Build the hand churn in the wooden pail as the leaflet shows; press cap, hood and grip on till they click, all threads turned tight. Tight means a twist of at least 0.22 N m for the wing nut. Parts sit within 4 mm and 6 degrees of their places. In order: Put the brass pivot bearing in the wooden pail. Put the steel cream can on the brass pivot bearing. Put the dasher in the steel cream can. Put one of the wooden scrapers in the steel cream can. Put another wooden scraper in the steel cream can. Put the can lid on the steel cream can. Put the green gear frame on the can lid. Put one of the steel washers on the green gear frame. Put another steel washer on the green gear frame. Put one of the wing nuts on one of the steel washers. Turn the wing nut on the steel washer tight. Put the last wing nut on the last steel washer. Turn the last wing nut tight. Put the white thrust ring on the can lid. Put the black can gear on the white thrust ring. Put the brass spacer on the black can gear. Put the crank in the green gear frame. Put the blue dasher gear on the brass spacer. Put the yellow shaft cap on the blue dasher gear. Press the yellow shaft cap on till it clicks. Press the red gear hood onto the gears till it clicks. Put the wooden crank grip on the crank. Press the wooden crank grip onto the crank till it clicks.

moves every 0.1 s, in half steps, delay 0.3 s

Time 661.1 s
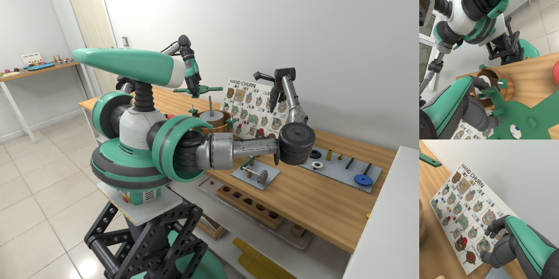C531 R560613496487599511528493596036t515521624i524572625m506573625r490540566l479540559e552592387 L473596535527594518509479597060t516489625i523413625m506414625r490457556l478458551e394578533

L521448380500536500500t498466493i500517499
L523474391502530499500e553474483
L523498410502524499500e541484486
L514534444502514499500e522506498
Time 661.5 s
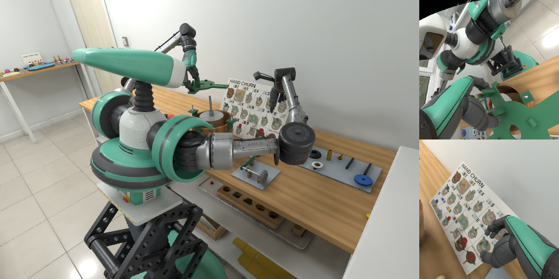C531 R560613496487599511528493596036t515521624i524572625m506573625r490540566l479540559e552592387 L474582512532595508540479589060t516489625i523413625m506414625r490457556l478458551e404571531

L506564475500508500500e499526510
L502580496t502466493e484536515
L501578502e479538516
L500564500e484534512
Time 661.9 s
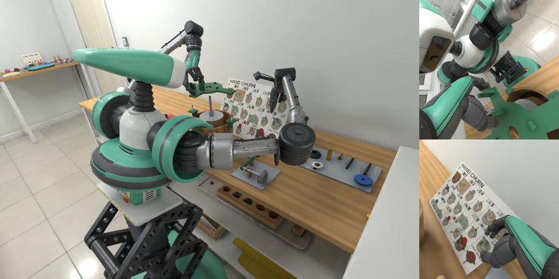C531 R561613496487599511528493596036t515521624i524572625m506573625r490540566l479540559e552592387 L479580490532595502558479579060t513489624i524413625m507414625r490457556l478458551e413568529

L499548498501500497500e486524509
L496526498t502466493
L497506499
hold
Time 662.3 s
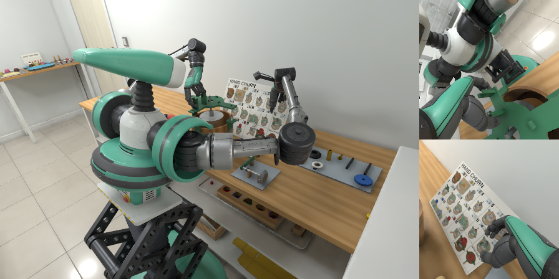C531 R560613497487599511528493596036t515521624i524572625m506573625r490540566l479540559e552592387 L480596490532595500559480578061t514489624i524413625m507414625r490457556l478458551e410575532

hold
L498500497501498497500
L500506496500496496500
L498510497500496496500
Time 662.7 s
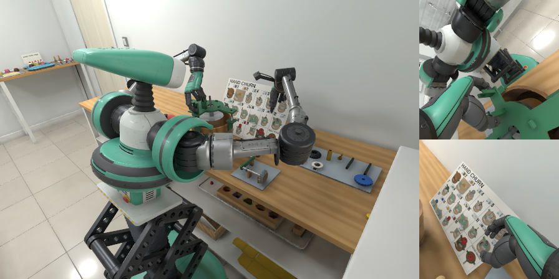C531 R560613496487599511528493596036t515521624i524572625m506573625r490540566l479540559e552592387 L480600490532595500559480578061t515489625i524413625m507414625r490457556l478458551e409577532

L499510498t502465493i498517499m499519497
L497510499
L499508498
L499510498
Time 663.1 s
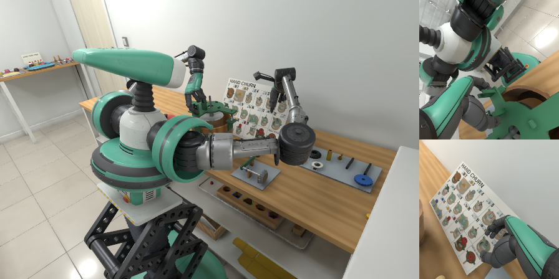C531 R560613496487599511528493596036t515521624i524572625m506573625r490540566l479540559e552592387 L480602489534594500557480580061t515489625i524413625m507414625r490457556l478458551e408578533

L500516500
L500522500
L501526502
L501524502
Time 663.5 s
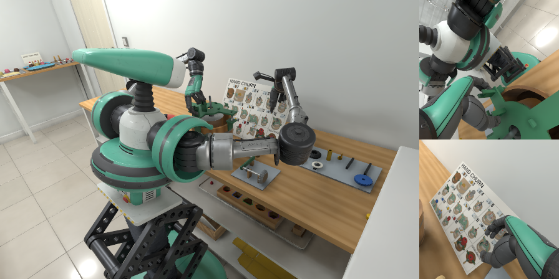C531 R560613496487599511528493596036t515521624i524572625m506573625r490540566l479540559e552592387 L480604489534594500557479580060t516489625i524413626m506414625r490457556l478458551e407579533

L500518500
L499508498
R500498500 L500506500
hold
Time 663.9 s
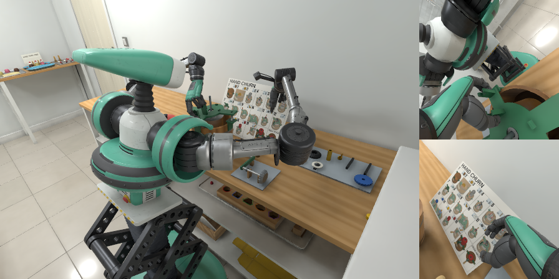C531 R560613496487599511528493596036t515521624i524572625m506573625r490540566l479540559e552593387 L480609489534594500557479580059t516488625i524413626m506414625r490457556l478458551e407582533

hold
L501498502499500503500e502494499
L503494501499502506500e508490497
L503492501498502508500
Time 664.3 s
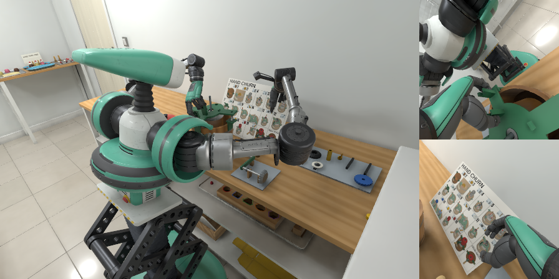C531 R560613496487599511528493596036t515521624i524572625m506573625r490540566l479540559e552592387 L479609489535594501556478580059t515488625i523413626m506414626r490457556l478458551e406582534

L503490501496502509500
L503488501498502508500
L500488500499502506500
L502486499499500506500
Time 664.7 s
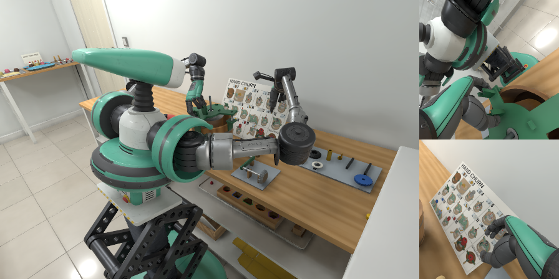C531 R560613496487599511528493596036t515521624i524572625m506573625r490540566l479540559e552592387 L480609489532595500558481579059t516488625i523413626m506414625r490457556l478458551e407581533

L500486500500500507500
L500486500500502507500
L500486500500502507500
L502486499499500506500t499467492
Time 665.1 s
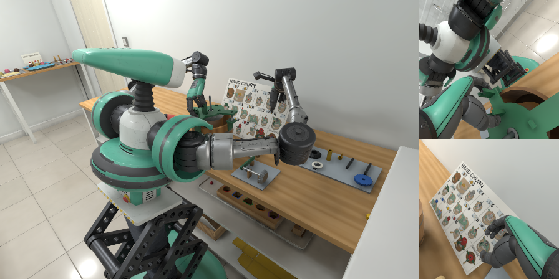C531 R560613497487599511528493596036t515521624i524572625m506573625r490540566l479540559e552592387 L480607489528596498559485579059t517488625i523413626m506414625r490457556l478458551e410580533

L502486499499500506500
L500488500502502506500
L500488500500502504500
hold
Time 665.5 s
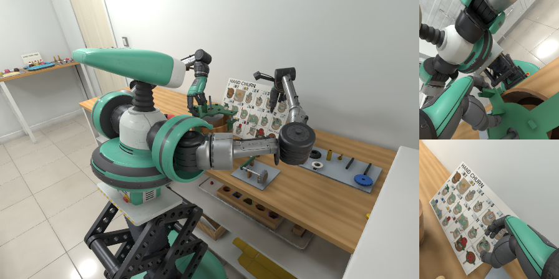C531 R560613497487599511528493596036t515521624i524572625m506573625r490540566l479540559e552592387 L480605489522598496560490579059t516488625i523413626m506414625r490457556l478458551e413580532

hold
hold
hold
L499498498
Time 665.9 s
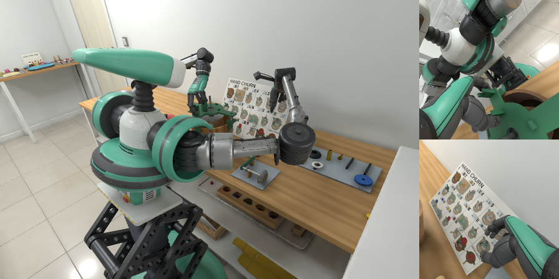C531 R561613496487599511528493596036t515521624i524572625m506573625r490540566l479540559e552592387 L480604489518598494561493579059t516488625i523413626m506414625r490457556l478458551e415579531

L498500497503500498500
L498502497504500495500
L496502498503500493500
L496502498503500493500
L497504499
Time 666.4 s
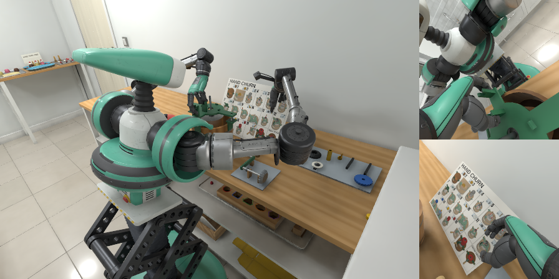C531 R560613497487599511528493596036t515521624i524572625m506573625r490540566l479540559e552592387 L480604489518598495561493579059t516488625i523413626m506414625r490457556l478458551e415579531

L499508498502500496500
L499512498
L499514498
L497514499e494502502
